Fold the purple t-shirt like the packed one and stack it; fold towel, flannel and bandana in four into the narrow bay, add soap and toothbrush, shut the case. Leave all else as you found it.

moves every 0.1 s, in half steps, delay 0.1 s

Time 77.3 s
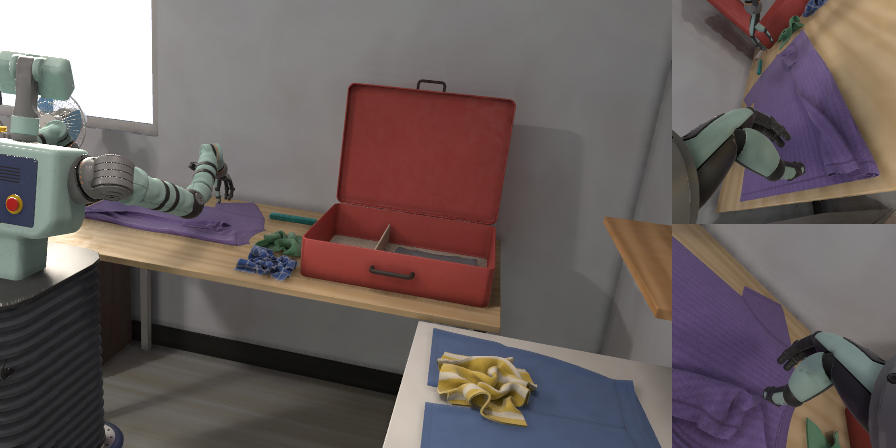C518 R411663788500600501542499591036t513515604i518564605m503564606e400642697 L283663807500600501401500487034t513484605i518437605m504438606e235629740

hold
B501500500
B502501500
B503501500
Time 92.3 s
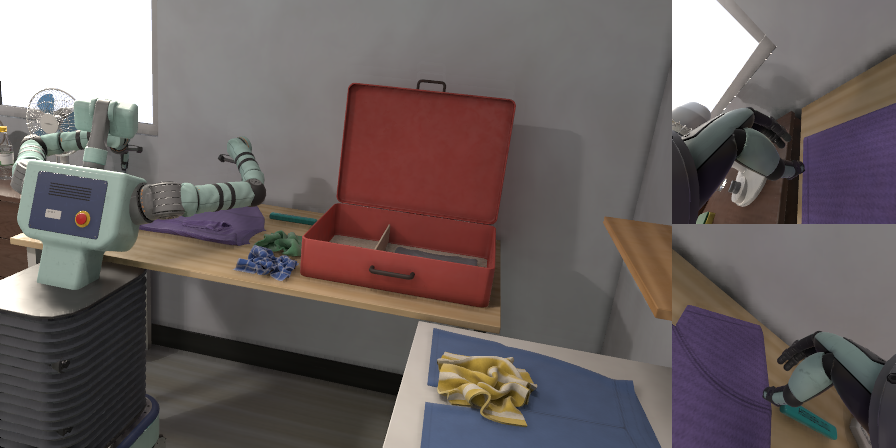C518 R428664831500600500542500591036t513515604i518564605m503564606e441642742 L307655839495598520523521405031t513483605i518439605m504440606e242631792

hold
hold
R497506516500496500500 L488512524494508501500
R494512532500494500500 L478526549488516498500
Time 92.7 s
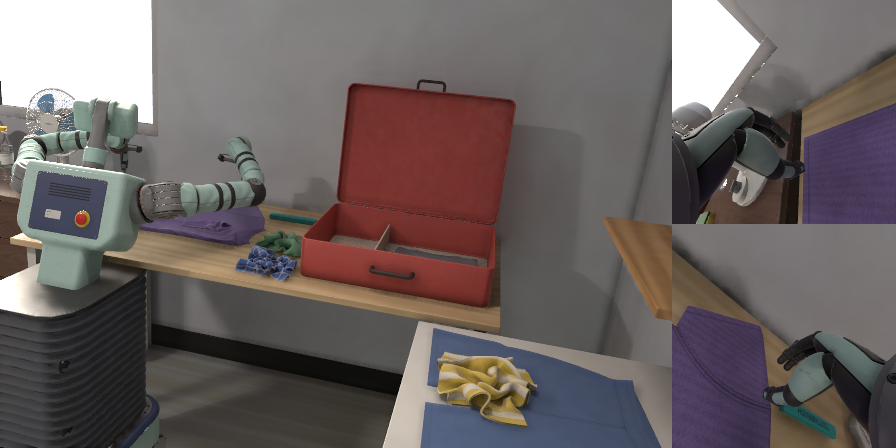C518 R428663831500600500542500591036t513515604i518564605m503564606e442642742 L307655838495598520523521405031t513483605i518439605m504440605e242630792

R491514539500492500500 L471530557487518497500
R491512539501492498500 L471530554488518498500
R493512536501492498500 L474528554488520498500
R495514535500492500500 L474528554488520498500
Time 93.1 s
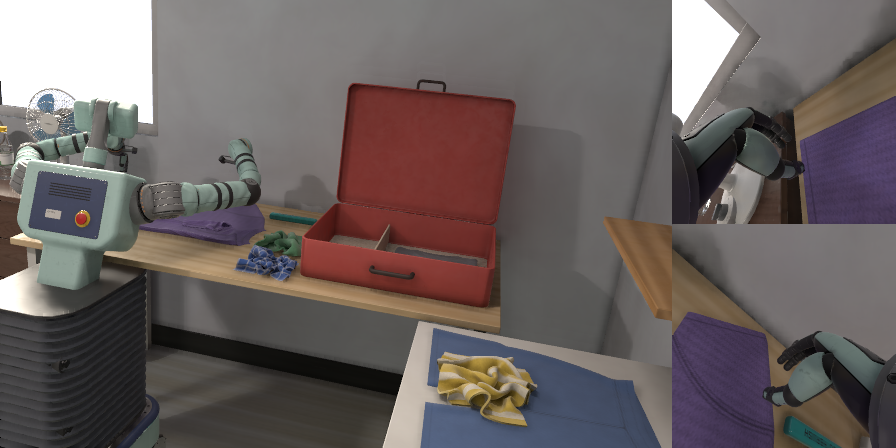C518 R427667839500600500537500593036t513515604i518564605m503564606e436644748 L301662850498599511511511401031t513483605i518439605m504440606e238638791

R493514536501492498500 L472530555488518498500
R495516535501492498500 L477530553488518498500
R496518523503494500500 L485530537493512499500
R497520513503494500500 L493526518500506500500
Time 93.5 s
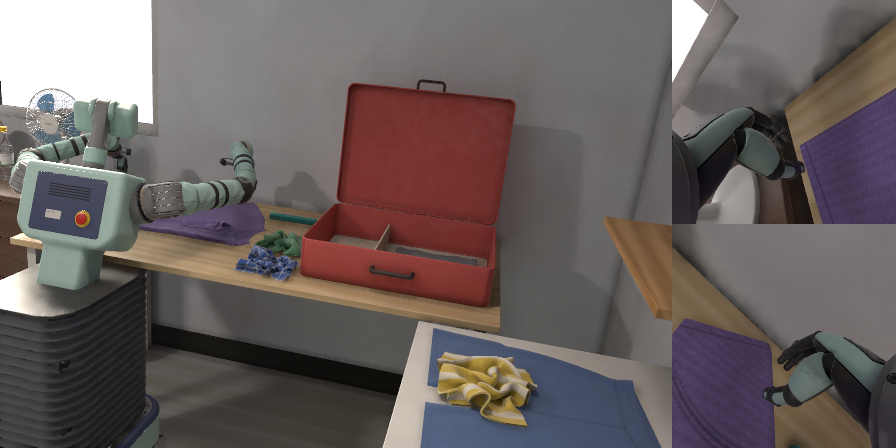C518 R426671848500600499531501595036t513515604i518564605m503564606e429644754 L296669862500600500497500400031t513483605i518439605m504440606e239643791

R499522507 L498524509503504500500
R501522506500496500500 L498526509
R499522507500494500500 L500526510500502500500
R499520507 L498524509500504500500
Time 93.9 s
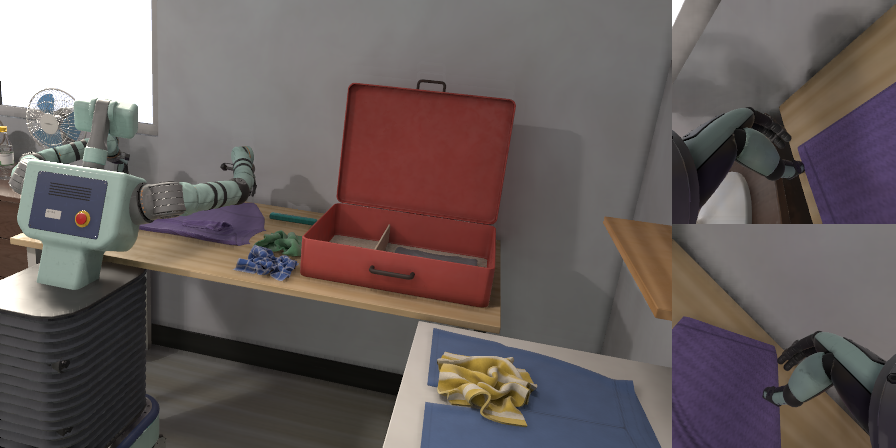C518 R426676851500600500527500596036t513515604i518564605m503564606e426646756 L295676865500600500493500400031t513483605i518439605m504440606e240647791

R499512502 L499514504
hold
hold
R501496496
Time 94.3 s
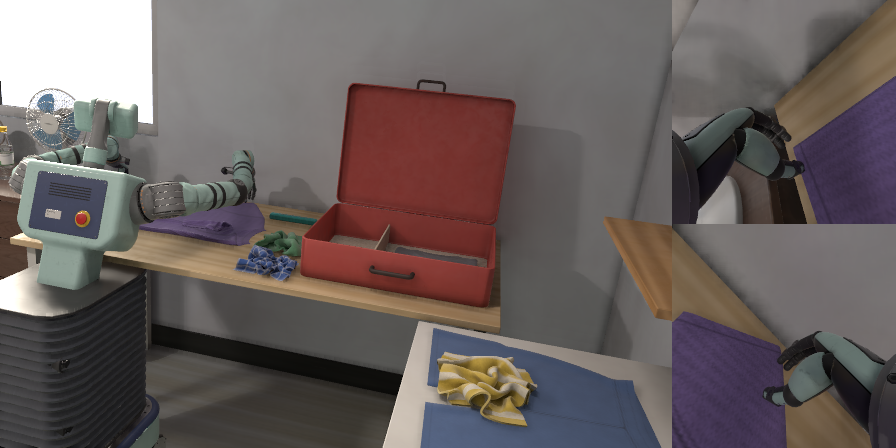C518 R425680853500600500526500597036t513515604i518564605m503564606e425647756 L295680867500600500492500400031t513483605i518439605m504440606e240649791

hold
hold
hold
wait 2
R499496494 L503496497
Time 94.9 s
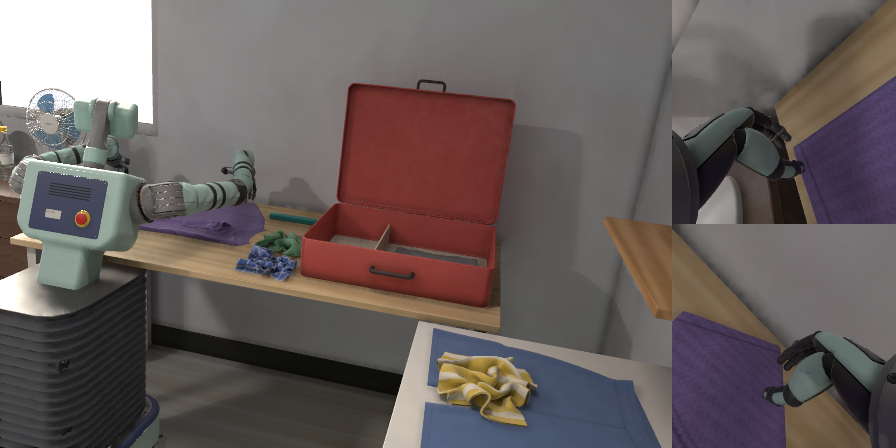C518 R426680853500600500526500597036t513515604i518564605m503564606e424647756 L295680867500600500492500400031t513483605i518439605m504440606e240649791

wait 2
R498496496
hold
R498502496 L500502497
R500514497 L498514496
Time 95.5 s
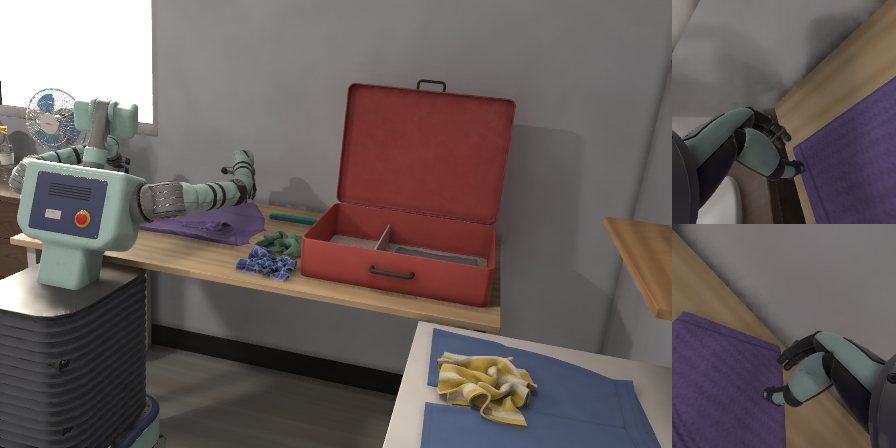C518 R426680852500600500526500597036t513515604i518564605m503564606e425647756 L295680867500600500492500400031t513483605i518439605m504440606e240649791

R501522498 L499522494
R501524498 L499524494
R500522497 L501520496
R501518496 L500518497
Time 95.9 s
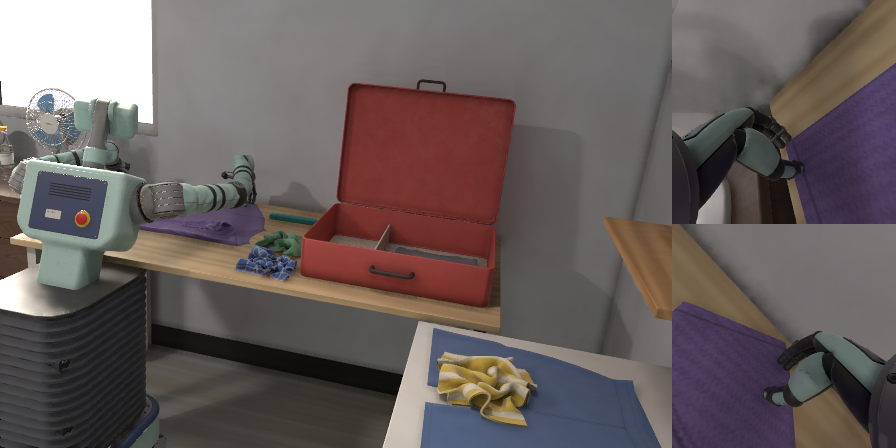C518 R426685853500600500526500597036t513515604i518564605m503564606e424649756 L295685867500600500492500400031t513483605i518439605m504440606e240651791

R499510494 L500512497
R498502496
hold
Lt500499499
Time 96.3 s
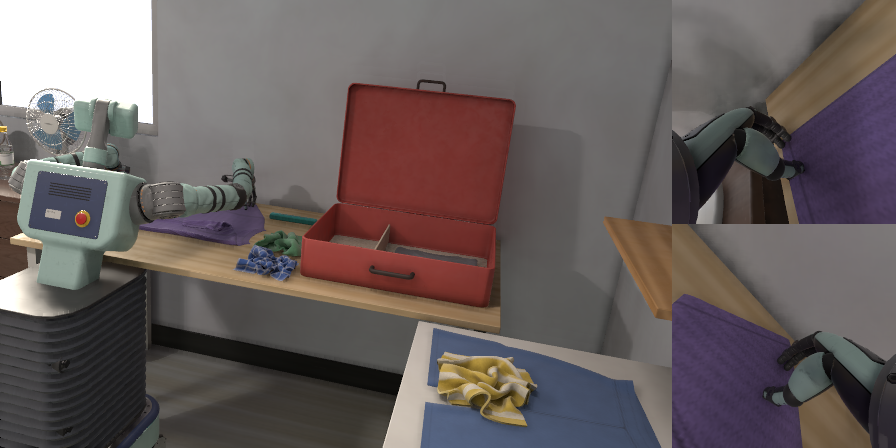C518 R426688853500600500526500597036t513515604i518564605m503564605e424651756 L295688866500600500492500400031t513483605i518439605m504440605e240652790

hold
R498498496 L500498497
R498500496
Rm500499500 L500500497
R501500496
Ri500499500
R500502497
L501500498m500499499
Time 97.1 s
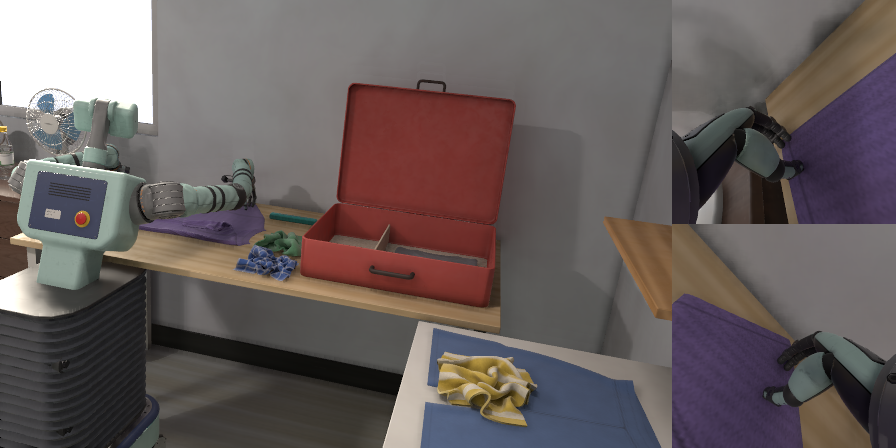C518 R426688853500600500526500597036t513515604i518564605m503563605e424651756 L295688866500600500492500400030t513482604i518439605m504440605e240653790

Rt500501500 L501502498t500501501
hold
Lm500499501
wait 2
Rt500503500i500497500m500498500 Lt500499500i500502500m500501500
R499502494t501507499i500495499 L500502497t500496499
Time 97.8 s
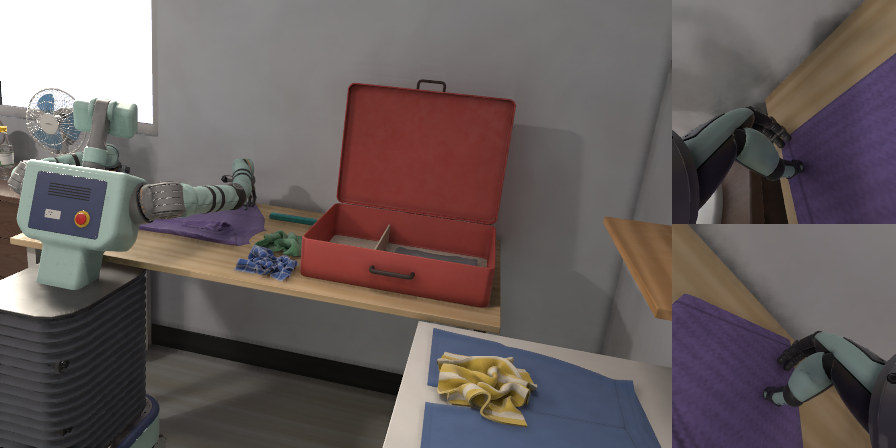C518 R426688853500600500526500597036t512515604i518563605m503563605e424651756 L295688866500600500492500400030t513481605i518439605m504439605e240653790

Rt501516497i500489498m500494499 Lt501488497i500507498m500503499
R498502493t502525493i499484496m500491498 L499500494t502478494i499512497m500506499
R498500493t503526491i499483495m500490497 L499500494t503473490i499517495m500509498
R499500492t502520492i499486496m500491498 L499500494t502479491m500508498
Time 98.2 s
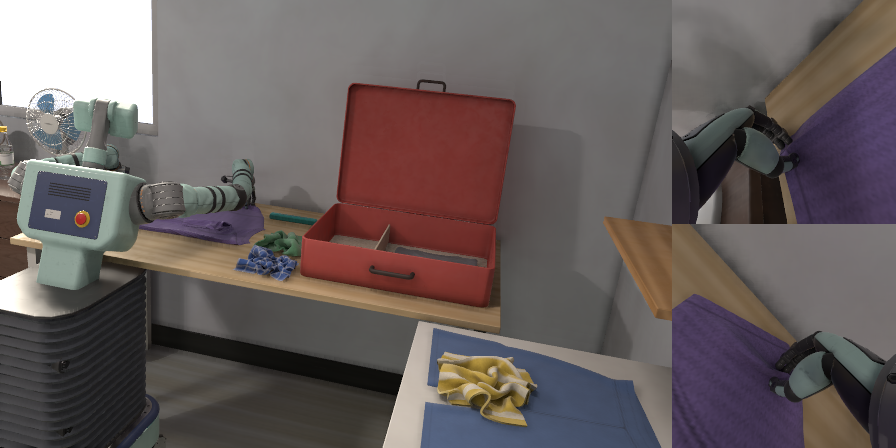C518 R426688852500600500526500597008t514533601i517550603m503556604e424652756 L295688866500600500492500400009t514467601i517448603m504444604e240653790

Rt501511495m500494499 L499500494t501486493i500511496m500507498
R499498492t501510496m500496500 L499500494t501487494i500512496m500505499
R499500492i500490497m500496500 L499500494
R501502493t501509497 Lt502486494i500514495m500504500
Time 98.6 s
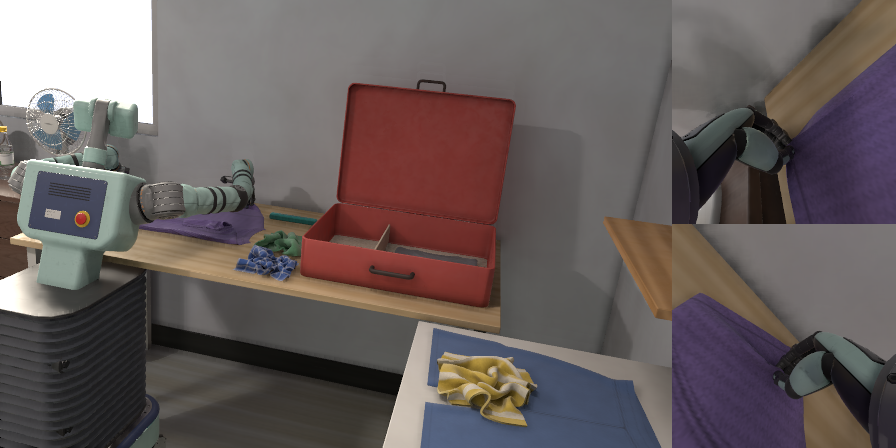C518 R425688851500600500526500597000t514537600i516549603m503549603e425652755 L295688865500600500492500400000t514461600i517450603m504451602e239653790

R499504494t501511496i500488496m500496499 L499502494m500504499
R499504494t501513495i500487496 Lt501485493i499516494m500505499
R499504492t502515494i500485495m501495499 L501502496t501484492m500505498
Rt502517491i500483493m501495498 L501502496
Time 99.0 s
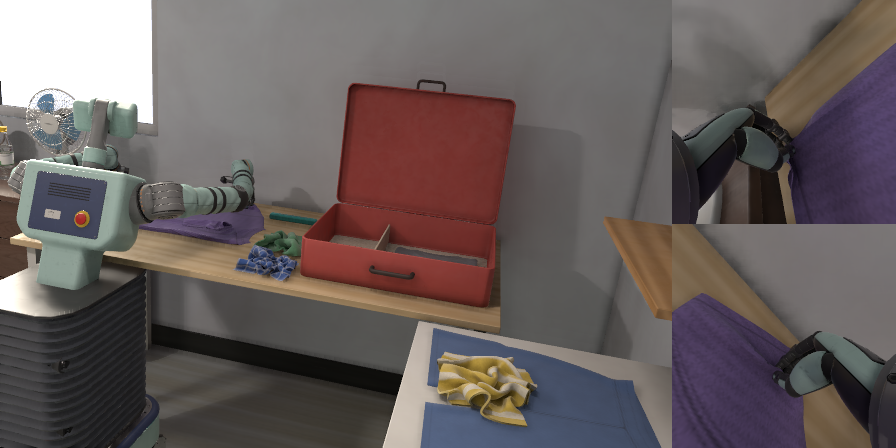C518 R425688851500600500526500597000t514538601i517549604m503547603e426652754 L295688865500600501492501400000t515461600i518450604m503452603e238653790

R499504494t502518491m501494498 L499504494t501483491i499517493m501505498
R499504494t502519490i500482492 L499502494i499518493
R499504494
R499504494m500494497 L500502497m500505498
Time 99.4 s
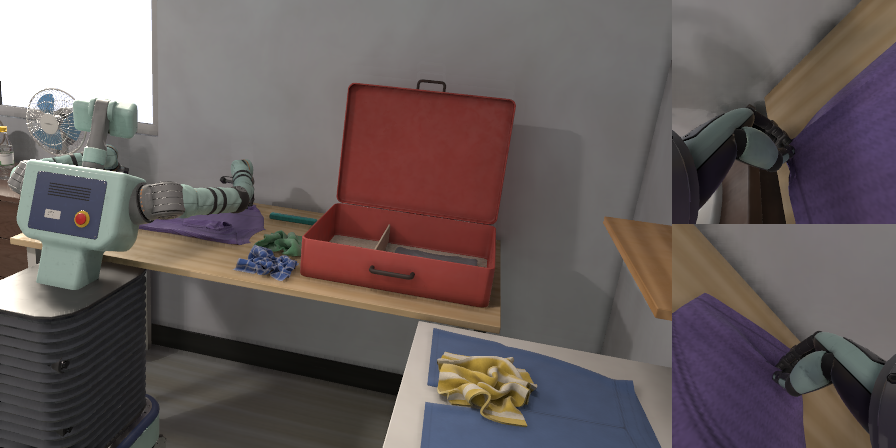C518 R425688850500600500526500597000t514538601i518548604m504546603e427653754 L295688864500600501492501400000t514461601i515450604m504453603e238653790

R498504496t502519490m500493497 Lt503482491m500505498
hold
Li503518492
Rt502520490 Lt503481490m501506498
hold
Ri496484493 Li502519492
Lm500506497
Rt503520489m500493497
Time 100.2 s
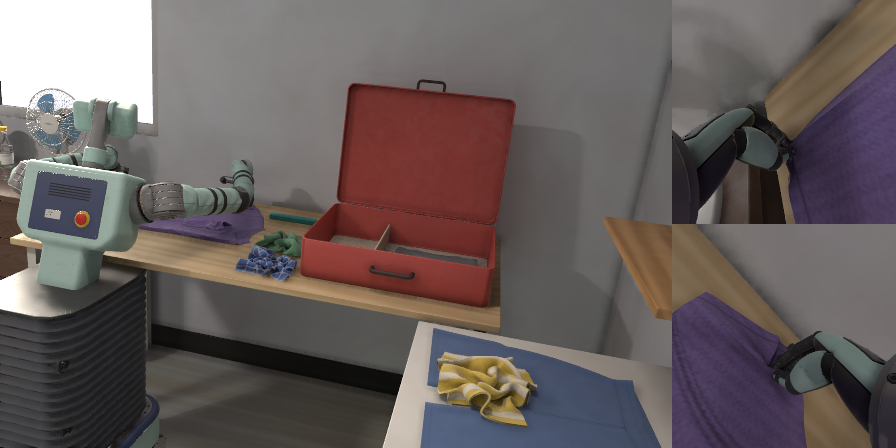C518 R425688850500600500526500597000t513538602i520546604m504545604e427653753 L295688864500600500492500400000t514461601i516450605m504454604e238653789

R501500496i499482492 L501500496
R501490493m500493497 L502494494
R500480490t504521489m500492497 L501488493
R499472489 L499482492t500481490
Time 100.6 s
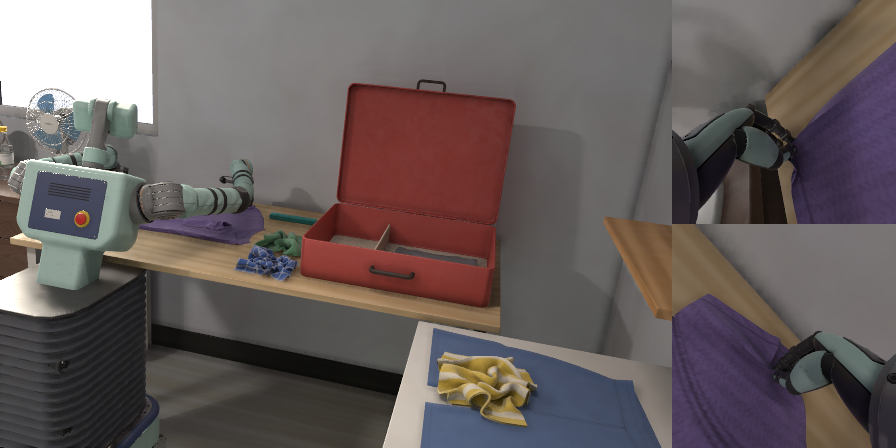C518 R425688849500600500526500597000t513538602i518546605m504545604e428653753 L294688864500600500492500400000t517460601i520450605m504457602e237653789

R496470489i498482491m500492496 L498480490
R496470489t503522488 L498482490t500482490m500503499
R498478490 L498486493i496520491
R499490494m501492496 Lt500482490
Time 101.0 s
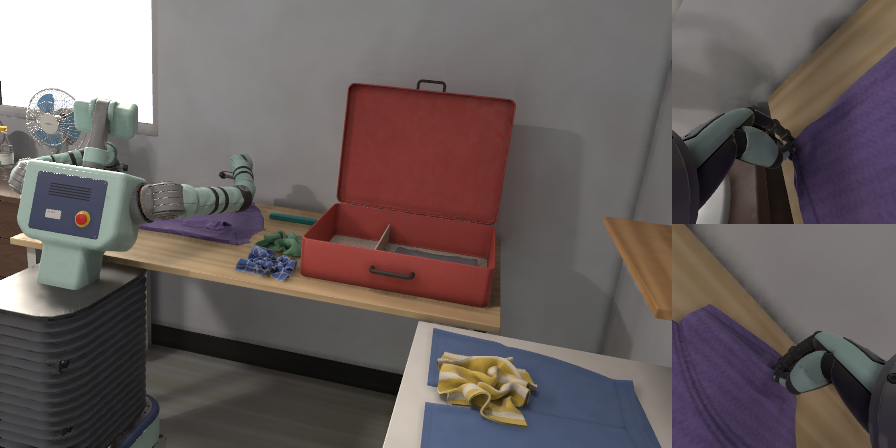C518 R425682848500600500526500597000t513538602i518545605m503544604e430651752 L294685862500600500492500400000t517459601i521450605m504457602e236651789

L500496497
Lt502481490i499521491
hold
Lm501503499
Lt502481489i499522490
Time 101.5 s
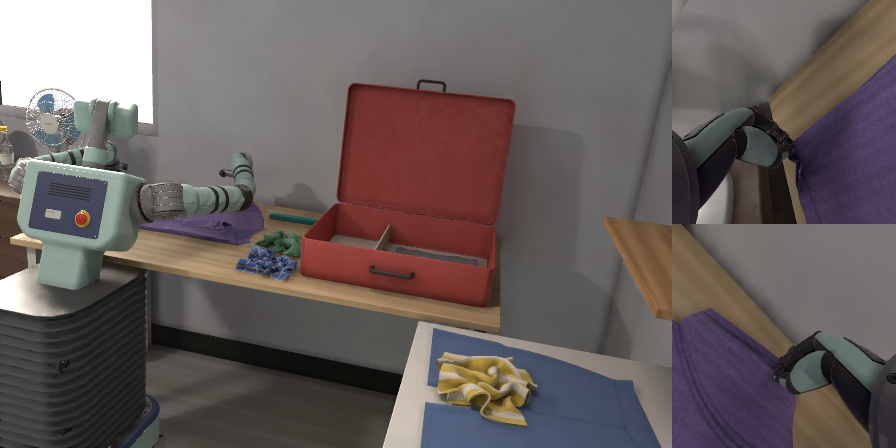C518 R424681847500600500526500597000t513538602i518545605m503544604e430650752 L294684862500600500492500400000t515459602i517450606m503458602e236651789

R500498497
L501500498m500504498
hold
R500498497 L500498497
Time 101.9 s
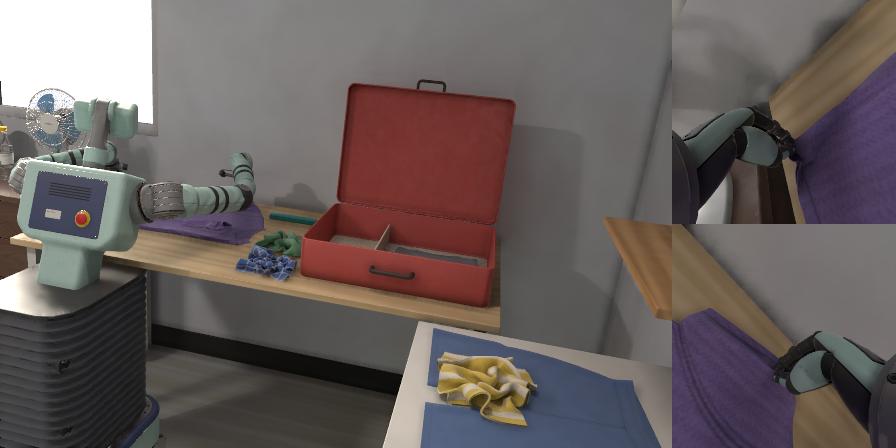C518 R425681847500600500526500597000t513538602i518545605m503544604e430650752 L294684862500600500492500400000t516459602i520451606m504458602e236651789

hold
hold
R496484489 L499490494
R495470481 L498484490
R495464475 L497482487
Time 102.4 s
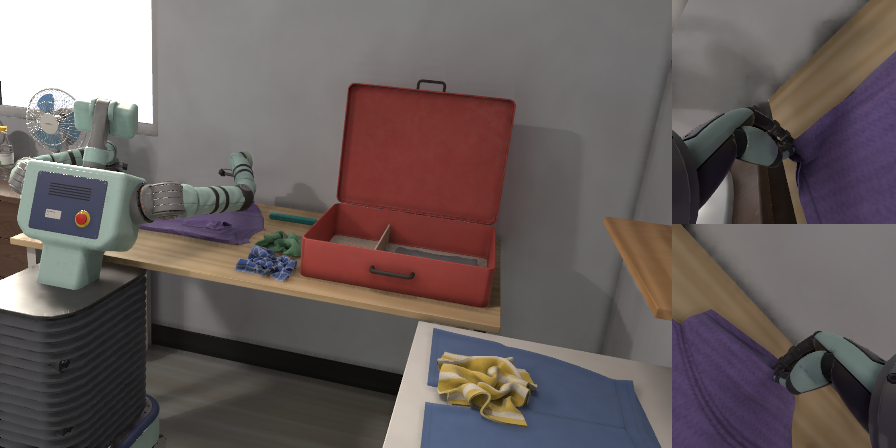C518 R424679846500600500526500597000t513538602i518545605m503544604e430650752 L294683862500600500492500400000t516459602i520451606m504459602e236650789

R495466472 L497482487
R493470471 L497484487
R493472468 L496486486
R492472465 L497486485
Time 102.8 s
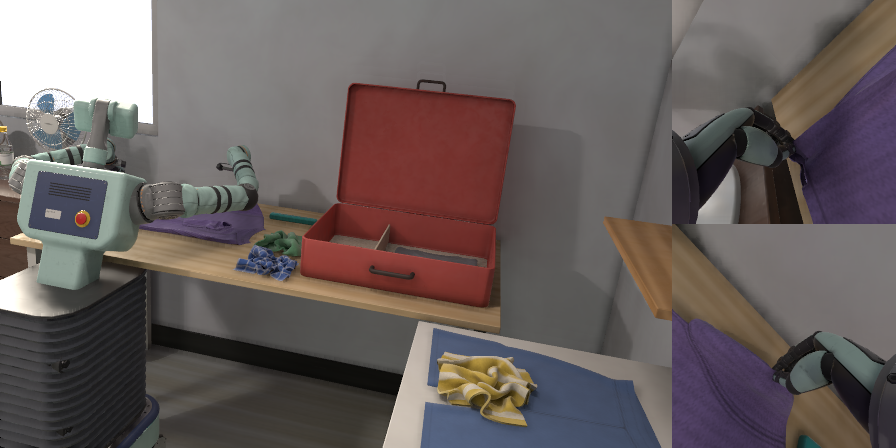C518 R423673841500600500526500597000t513538602i518545605m503544604e435648748 L293680859500600500492500400000t516459602i520451606m504459602e234649788

R491474464 L496486483
R491476461 L496486483
R490478458 L495488481
R489480457 L495488481
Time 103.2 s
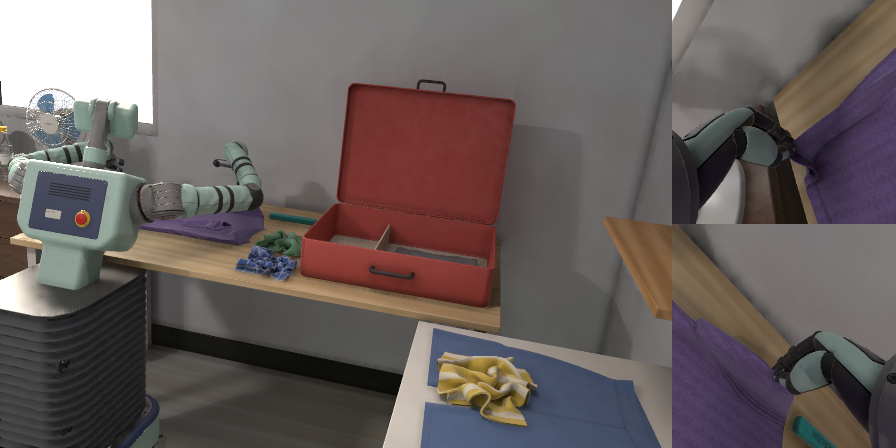C518 R421668833501600500526500597000t513538602i518545605m503544604e439647744 L293678856500600500492500400000t516459602i520451606m504459602e232647787

R489482457 L494490482
R489484457 L495492481
R490488455 L495494481
R489490454 L494494479
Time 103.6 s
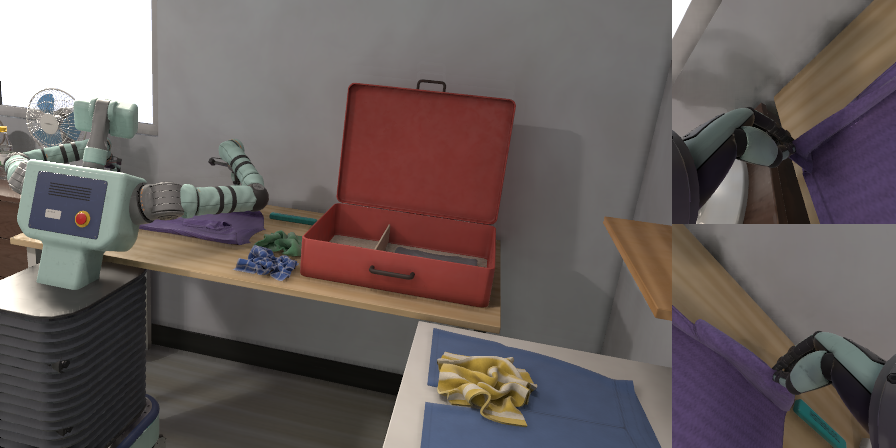C518 R418665824501600500526499597000t513538602i518545605m503544604e444645738 L292677852500600500492500400000t516459602i520451606m504459602e229646786

R487492453 L495494478
R489494454 L495494481
R489496454 L495496481
R489500454 L495500481
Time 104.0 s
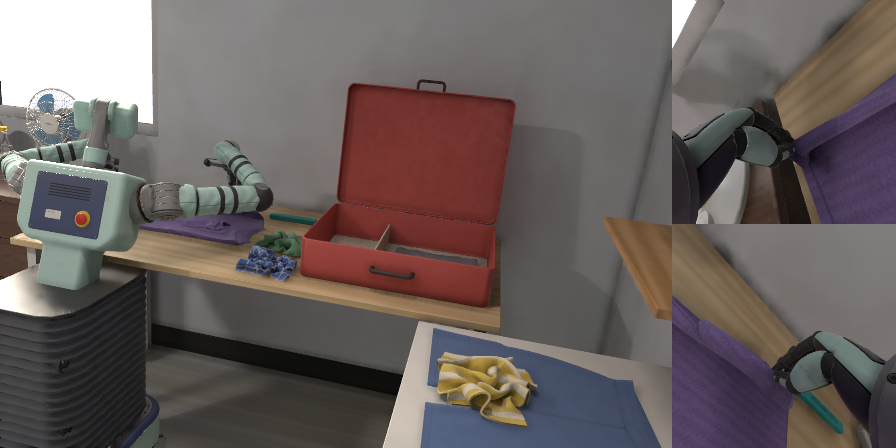C518 R416664814501600500526499597000t513538602i518545605m503544604e449643732 L291676848500600500492500400000t516459602i520451606m504459602e227645784

R489502454 L494500479
R490504455 L494500479
R490506458 L495500481
R490508458 L496502483
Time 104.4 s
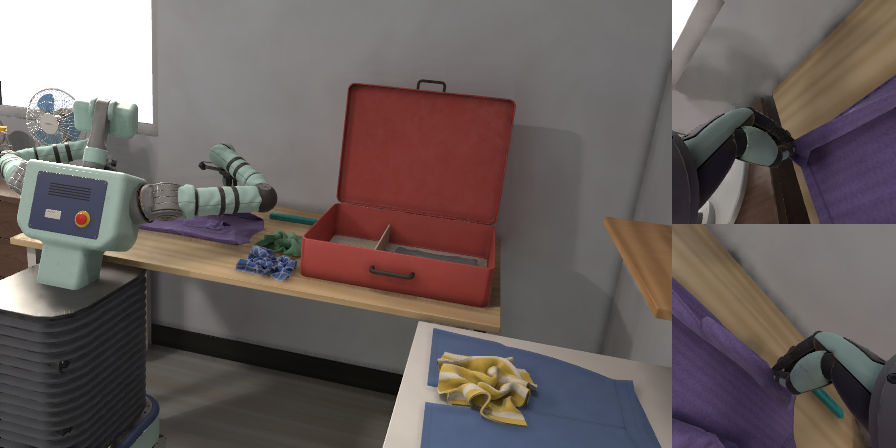C518 R414665804500600500526499597000t513538602i518545605m503544604e452641725 L289677844500600500492500400000t516459602i520451606m504459602e224644782

R491510461 L496504483
R491512464 L496504483
R491514464 L496504483
R491516467 L496506486
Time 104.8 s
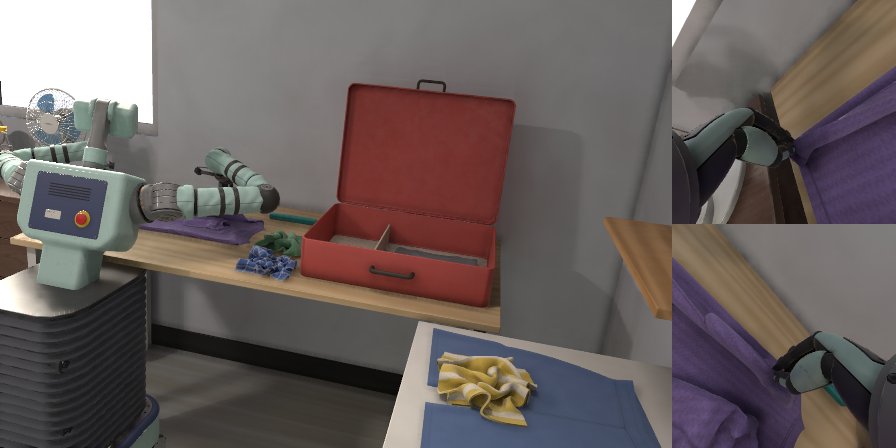C518 R411668796500600500526500597000t513538602i518545605m503544604e455640719 L288678840500600500492500400000t516459602i520451606m504459602e222644780

R491520470 L496506486
R493520471 L497508487
R495520475 L497508487
R495522478 L498508490
